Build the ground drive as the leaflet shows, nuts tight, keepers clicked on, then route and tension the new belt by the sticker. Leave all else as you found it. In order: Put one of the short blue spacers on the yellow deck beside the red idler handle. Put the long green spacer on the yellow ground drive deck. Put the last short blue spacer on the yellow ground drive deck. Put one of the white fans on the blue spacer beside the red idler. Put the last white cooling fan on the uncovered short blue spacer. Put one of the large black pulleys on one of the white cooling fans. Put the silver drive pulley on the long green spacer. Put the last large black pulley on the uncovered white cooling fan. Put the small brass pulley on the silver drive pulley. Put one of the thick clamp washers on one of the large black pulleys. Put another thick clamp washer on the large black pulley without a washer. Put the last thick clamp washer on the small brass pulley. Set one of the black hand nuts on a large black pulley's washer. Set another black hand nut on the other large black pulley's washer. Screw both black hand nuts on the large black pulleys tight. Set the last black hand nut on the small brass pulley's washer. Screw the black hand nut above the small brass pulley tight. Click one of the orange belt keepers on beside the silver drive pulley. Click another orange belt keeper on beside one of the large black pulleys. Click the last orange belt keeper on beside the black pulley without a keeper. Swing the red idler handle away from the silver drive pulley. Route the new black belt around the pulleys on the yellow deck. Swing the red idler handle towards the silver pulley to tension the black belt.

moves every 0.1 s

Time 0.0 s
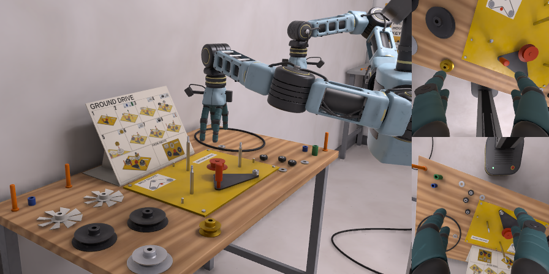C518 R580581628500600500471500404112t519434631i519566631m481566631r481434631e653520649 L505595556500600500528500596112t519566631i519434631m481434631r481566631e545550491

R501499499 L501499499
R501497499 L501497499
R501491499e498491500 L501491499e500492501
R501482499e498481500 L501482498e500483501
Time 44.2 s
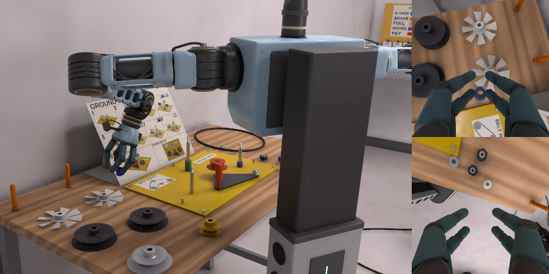C518 R611613638500600500531500595039t519472631i519528631m481528631r481472631e666544586 L433625561467591473436499577014t519515631i519485631m481483631r481517631e427547508

L564484509r500493498
L565484509m500507497
L564484509
L565484509r500493498e508500547
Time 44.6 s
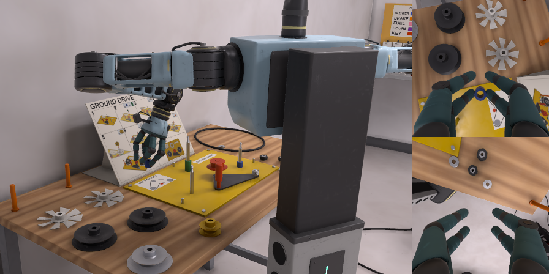C518 R611613638500600500531500595039t519472631i519528631m481528631r481472631e666544586 L455620564467591473436499577014t519515631i519485631m481484631r481517631e428547519

L565484509
L565484509m500507498r500492498
L563486509
L558490508e523494552
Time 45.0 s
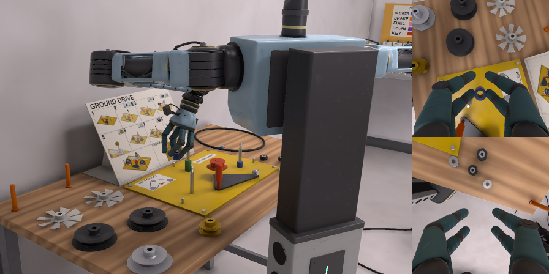C518 R611613638500600500531500595039t519472631i519528631m481528631r481472631e666543586 L474615567467591473436499577014t519515631i519485631m481483631r481517631e433548537

L543500505m500508498e520495540
L525509503500500499500r500492497
L511511500
Lm500509497
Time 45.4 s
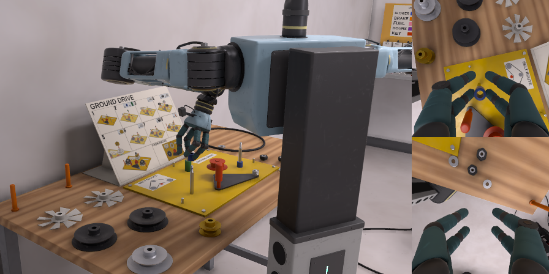C518 R612613638500600500531500595039t519472631i519528631m481528631r481472631e666544586 L486617568467591473436500577014t519515631i519485631m481483631r481516631e439547547

Lr500492497
hold
Lm500510497
Lr500491497
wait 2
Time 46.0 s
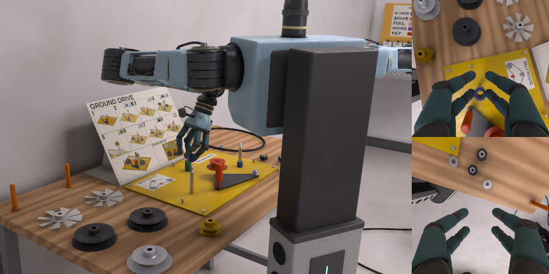C518 R612613638500600500531500595039t519472631i519528631m481528631r481472631e666544586 L486617568468591473436500577014t519515631i519485631m481483631r481516631e439548547

hold
Lm500510496
L499500498m500511496
hold
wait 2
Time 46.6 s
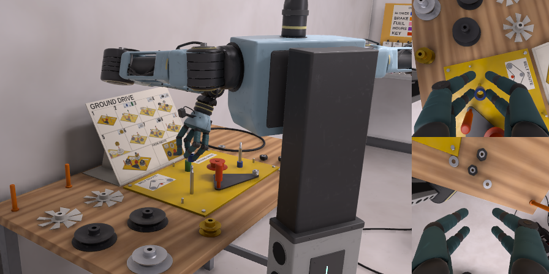C518 R611613638500600500531500595039t519472631i519528631m481528631r481472631e666544586 L486617568468591473436500577014t519515631i519485631m481484631r481516631e439548547

L500505498m500511496r500490496
L501510498
L501516498
L501520499
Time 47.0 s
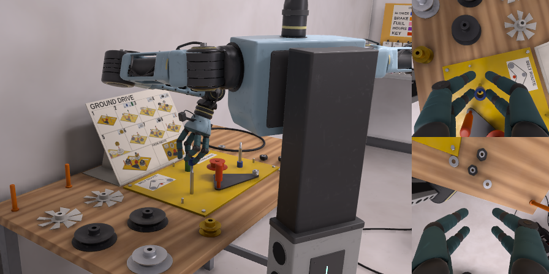C518 R612613638500600500531500595039t519472631i519528631m481528631r481472631e666544586 L486621568468591473436500577014t519515631i519485631m481484631r481516631e439549547

L501523499m500512496
L500525499
L500530499
L499535499r500489497
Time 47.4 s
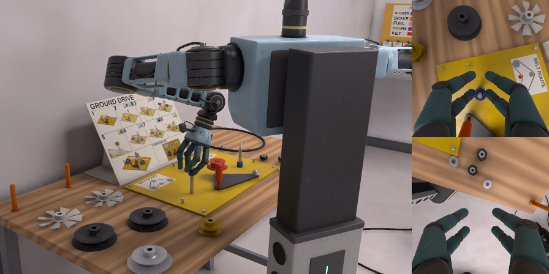C518 R612613638500600500531500595039t519472631i519528631m481528631r481472631e666544586 L486630568468591473436500577014t519515631i519485631m481484631r481516631e441553548

L500539498r500489496
L500538498
L500533499
L499525499m500512495
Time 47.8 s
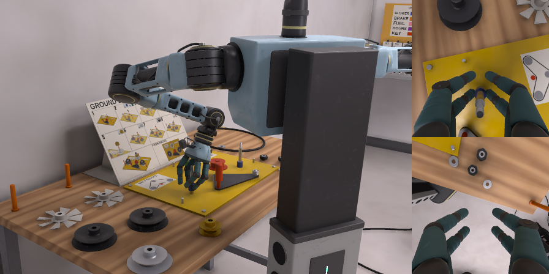C518 R611613638500600500531500595039t519472631i519528631m481528631r481472631e666544586 L486643568468591472436500577014t519515631i519485631m481484631r481516631e443560550

L499514499r500488496
L500506499
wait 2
Lm500513495
L499500498
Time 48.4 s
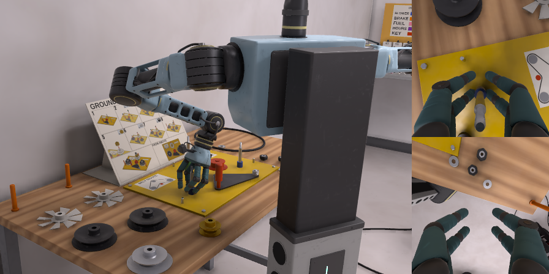C518 R612613638500600500531500595039t519472631i519528631m481528631r481472631e666544586 L486645568468591473436500577014t519515631i519485631m481484631r481516631e444562550

hold
Lr500487496
hold
Lt500508500i500492500m500505497r500495497
Lm500504497r500496497
Lm500502497r500498497
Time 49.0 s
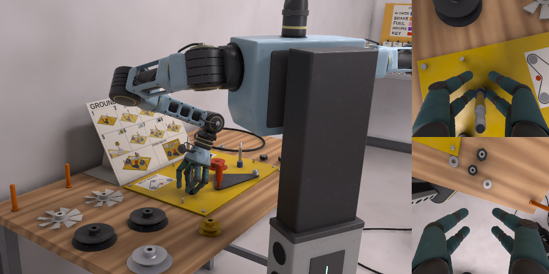C518 R612613638500600500531500595039t519472631i519528631m481528631r481472631e666544586 L486645568468591473436500577027t519522631i519479631m481483630r481517630e444562550

Lm500502498r500498498
Lm500501498r500499498
Lm500500499r500500499
Lm500499500r500501500
Lm500498501r500502500
Lm500497501r500503501
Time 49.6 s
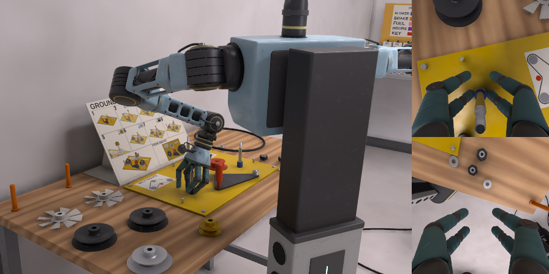C518 R612613638500600500531500595039t519472631i519528631m481528631r481472631e666544586 L486645568468591473436500577030t519523631i519477631m481482629r481518629e444562550

Lm500496501r500504501
Lm500496502r500504502
Lm500497501
Lt500502500i500498500m500496501r500504501
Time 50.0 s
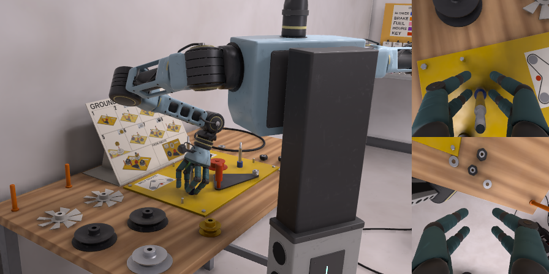C518 R612613638500600500531500595039t519472631i519528631m481528631r481472631e666544586 L486645568468591473436500577030t519523631i519477631m481477631r481523631e444562550

L500494499t500504500i500496500m500495500r500505500
L500486499i500496500
L500472499e494484499
L499458499e492477498
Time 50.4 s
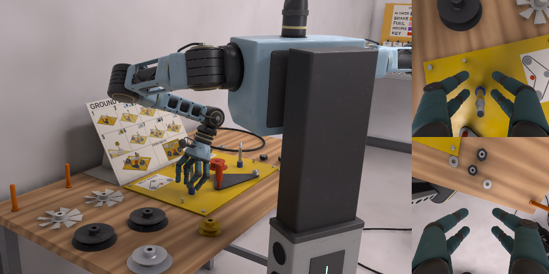C518 R611613638500600500531500595039t519472631i519528631m481528631r481472631e666543586 L486639568468591473436500577038t519527631i519473631m481473631r481527631e443559549

L496448498
L491444497500501500500
L476456494500504499500
L458474491501508499500
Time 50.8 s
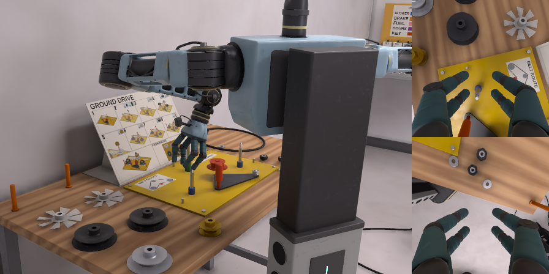C518 R612613638500600500531500595039t519472631i519528631m481528631r481472631e666543586 L482623567468591475438500578038t519527631i519473631m481473631r481528631e438550545

L444490488501511498500
L437497487501512498500
L435500486501512498500
L435500486501513498500
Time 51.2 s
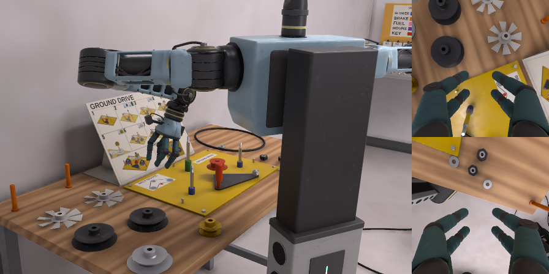C518 R611613638500600500531500595039t519472631i519528631m481528631r481472631e666543586 L460622564468593481449501586038t519527631i519473631m481473631r481528631e429546525

L436502484502513499500
L437503481502513499500
L438506477501513499500
L440509474501513498500
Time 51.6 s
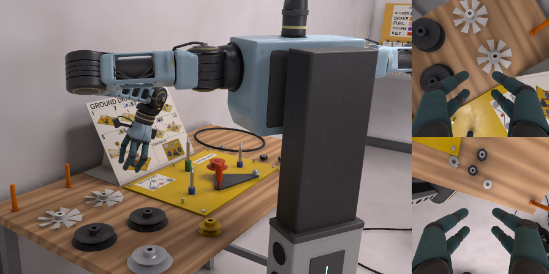C518 R611613638500600500531500595039t519472631i519528631m481528631r481472631e666543586 L439623558468594487463500593038t519527631i519473631m481473631r481528631e427545502

L442512470501513498500
L444514466501513498500
L446516464501512498500
L446517463501512498500e519502459
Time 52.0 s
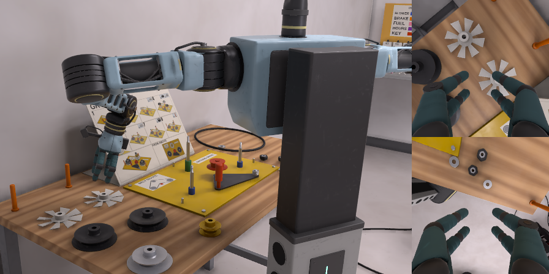C518 R611613637500600500531500595039t519472631i519528631m481528631r481472631e666543586 L420628548471595492477501597038t519527631i519473631m481473631r481528631e432545484

L447517462501512498500e517503467
L448517463501513498500e516504472
L449517464501512498500e512501480
L451516465501512498500
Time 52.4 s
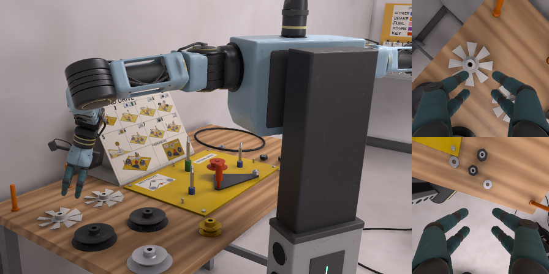C518 R611613637500600500531500595039t519472631i519528631m481528631r481472631e666543586 L402634536473596498491500600038t519527631i519473631m481473631r481528631e437546473

L459513470501510499500
L469509477500507500500
L481505486500504500500
hold
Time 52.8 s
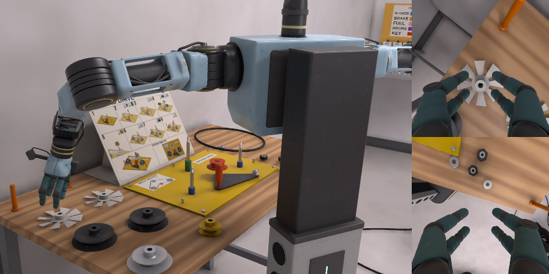C518 R611613637500600500531500595039t519472631i519528631m481528631r481472631e666543586 L391637529475597500500500600038t519527631i519473631m481473631r481528631e438545472

hold
hold
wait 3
L502500500
hold
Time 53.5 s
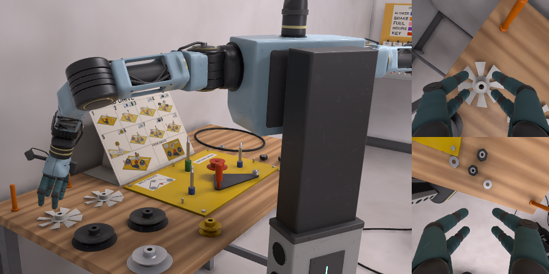C518 R611613638500600500531500595039t519472631i519528631m481528631r481472631e666543586 L391637529474597500500500600038t519527631i519473631m481473631r481528631e438545472

hold
hold
L501504500
L501511500
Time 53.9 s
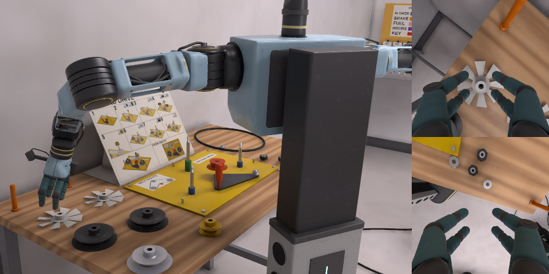C518 R611613637500600500531500595039t519472631i519528631m481528631r481472631e666543586 L392638529474597500500500600038t519527631i519473631m481473631r481528631e438545472

L501519501500501500500
L501523501
L501523500
L501519499
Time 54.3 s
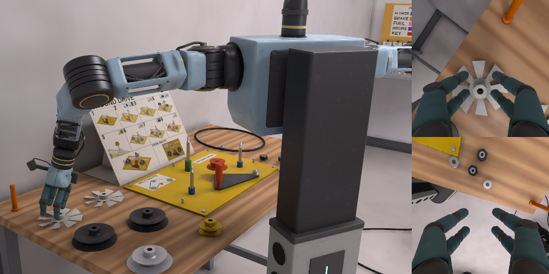C518 R611613638500600500531500595039t519472631i519528631m481528631r481472631e666543586 L392646530474597500501500600038t519527631i519473631m481473631r481528631e435545476

L501512499
hold
hold
Lt500495500i500505500m500505500r500495500
